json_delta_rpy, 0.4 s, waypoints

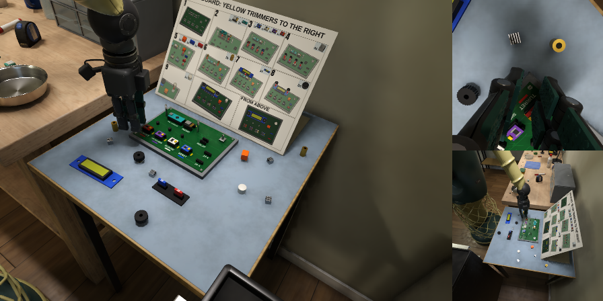R 667 -55 58, -1 0 -100, 73 68 -1, 21. Base. Camera 474 -584 494, 50 52 -70, 77 -63 9

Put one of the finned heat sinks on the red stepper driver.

{"arm": {"position": {"x": -39.6, "y": 11.5, "z": -10.0}, "rotation": {"roll": 0.3, "pitch": 0.2, "yaw": 29.8}, "grip": 0.25}}
